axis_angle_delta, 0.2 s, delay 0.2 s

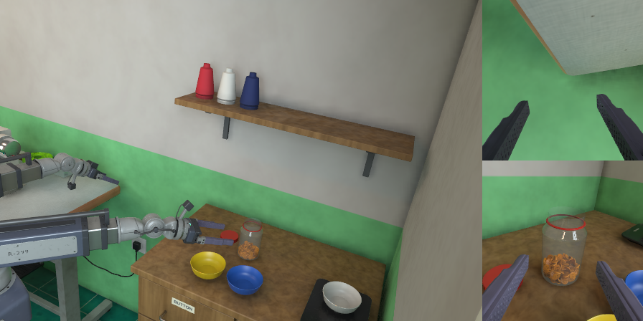R 540 -628 893, 68 -69 -25, -71 -70 0, 80. L 732 26 819, 81 -17 -56, 21 98 0, 80. Camera -422 -1038 1598, 86 34 -39, 41 -90 11

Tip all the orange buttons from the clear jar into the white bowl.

right position: 1.8 -1.8 -1.2; rotation: 0.67 0.72 -0.16 3.0
left position: 0.0 0.0 0.0; rotation: -0.61 -0.78 -0.11 0.1
